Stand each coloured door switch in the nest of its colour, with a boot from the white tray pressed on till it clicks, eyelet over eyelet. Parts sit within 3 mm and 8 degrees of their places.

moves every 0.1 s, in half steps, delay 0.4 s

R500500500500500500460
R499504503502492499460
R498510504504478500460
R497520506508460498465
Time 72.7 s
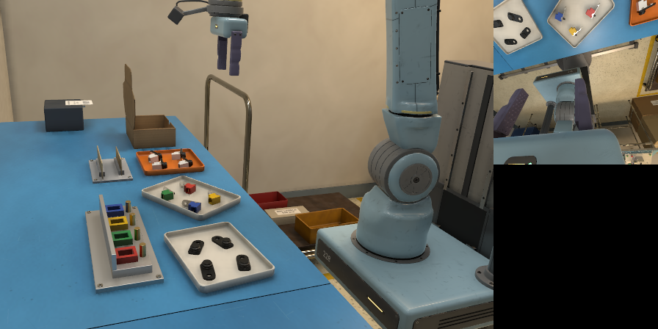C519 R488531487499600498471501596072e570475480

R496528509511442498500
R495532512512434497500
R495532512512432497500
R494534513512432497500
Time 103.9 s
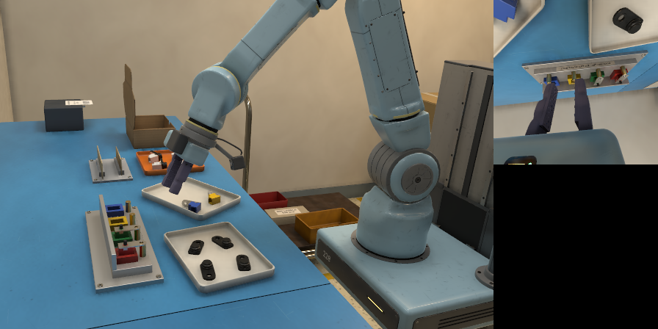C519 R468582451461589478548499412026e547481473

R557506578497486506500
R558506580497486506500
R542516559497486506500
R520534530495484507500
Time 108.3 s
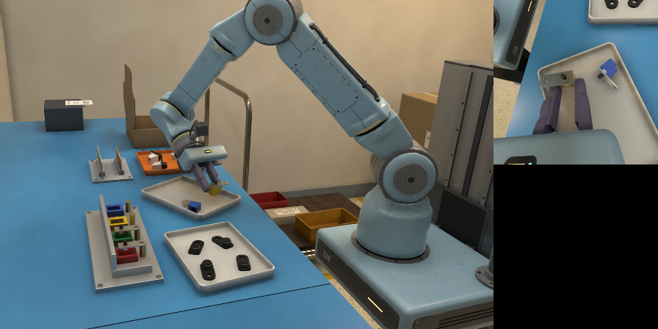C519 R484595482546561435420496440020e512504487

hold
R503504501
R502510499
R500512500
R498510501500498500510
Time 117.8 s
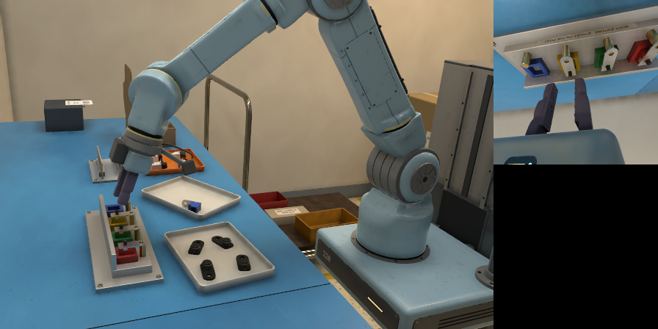C519 R447584442469594486539499408026e532490460

R559506561492464507500
R560506562491464508500
R563508565491462508500
R567510567492458510500
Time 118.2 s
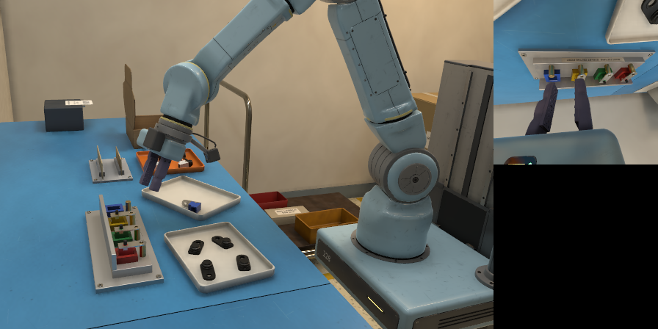C519 R459583454468591472562497422026e539484478

R551520547492460510500
R528534516492466507500
R509530499496478505500
hold
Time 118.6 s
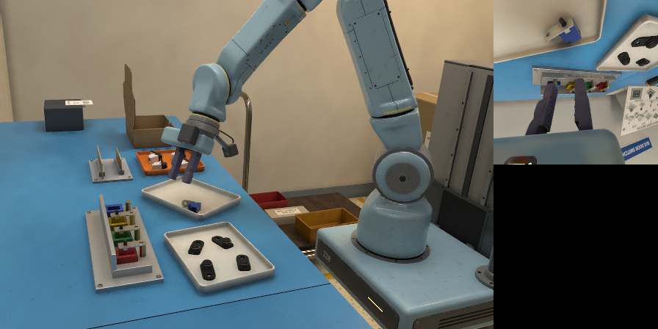C519 R472584467473587458580497441026e546482491

hold
hold
hold
hold
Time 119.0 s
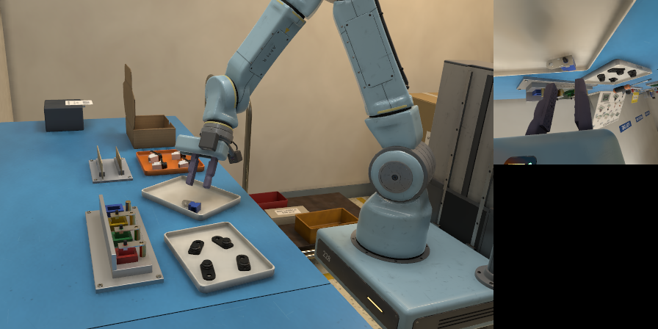C519 R481589475481582447593499464026e544485500

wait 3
R498514492
R494528482
R493530481
R495524484
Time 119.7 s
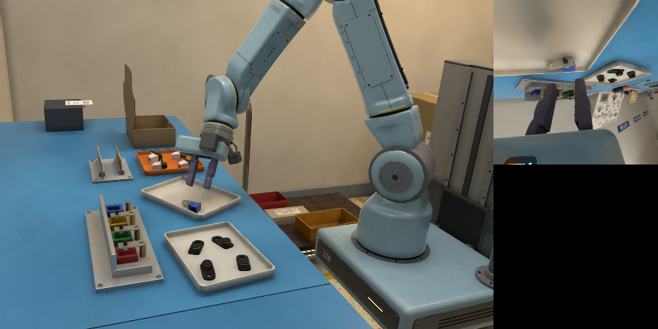C519 R481590475481582446594500466026e544485500

R495518487
R496518489500500500489
R496510493
hold
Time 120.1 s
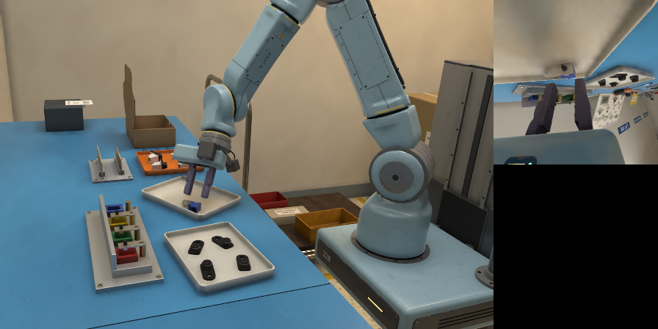C519 R481593472481582446594500466026e540487501

hold
R500498500499500498500
R501486502500504496493
R502474503501510490504
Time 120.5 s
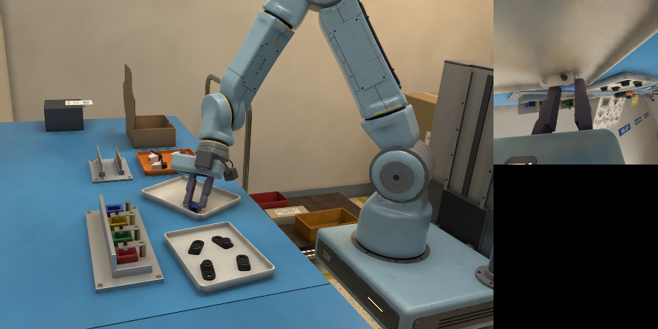C519 R480598469481582446594500466021e536489502

R502476503501524474500
R499484505498540457500
R496490505498546450500
R496496505500548449500
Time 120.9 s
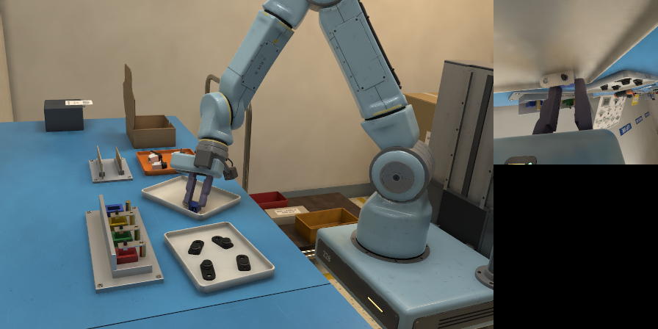C519 R479596470481582446594498465020e537488501

R496500505500548449500
R498500504500548449500
R498502504500548449500
R498502504500548449500
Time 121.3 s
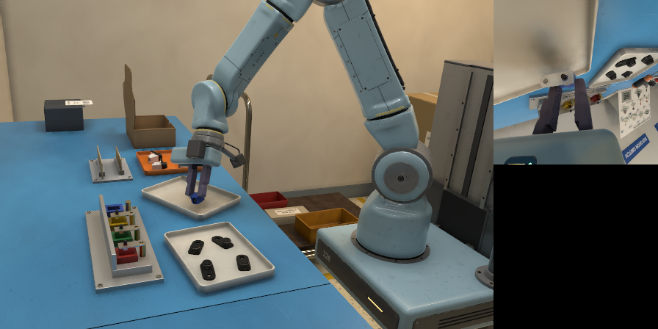C519 R479592470489585449581478446020e537486494

R497502502500546449500
R497502502500548449500
R497502502500548449500
R497500502498548450500
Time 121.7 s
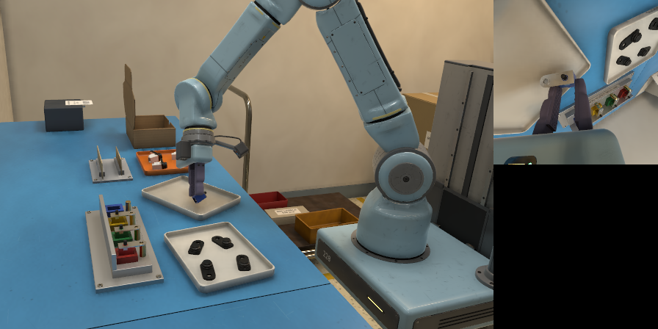C519 R479592471507586450536451420020e532489490

R494502501498548450500
R494502501500548449500
R494502501500546449500e469524495
R496504500498548450500
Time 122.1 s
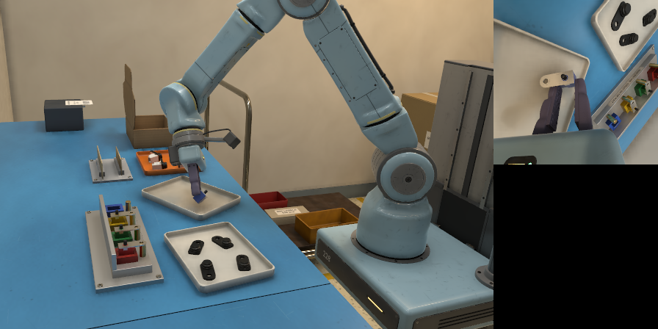C519 R478593472521581445485447416020e525493488

R493504500498548450500
R494506501498546450500
R494514501499542454500
R496522500499536463500
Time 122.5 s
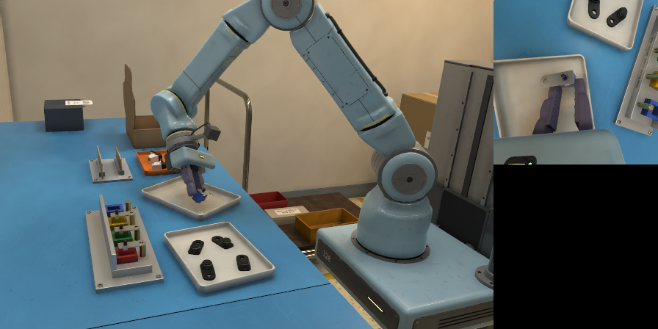C519 R477593472528571436438463431020e518499488

R497516499500522477500
hold
hold
hold
